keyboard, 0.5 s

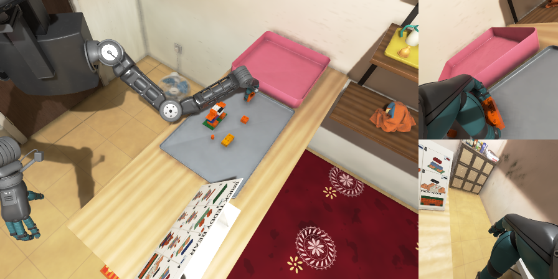R -470 770 220, 0 100 0, 21 0 -98, 96, tips 15 -12 123, 21 106 124, 4 106 125, -13 107 122. L 268 960 922, 0 100 1, -61 1 -79, 58, tips 15 -11 124, 24 -84 126, 7 -84 125, -10 -43 55. Base. Camera 1781, 5 83 55, 100 -5 0

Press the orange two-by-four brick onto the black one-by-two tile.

L> a43 r74 s36 x15
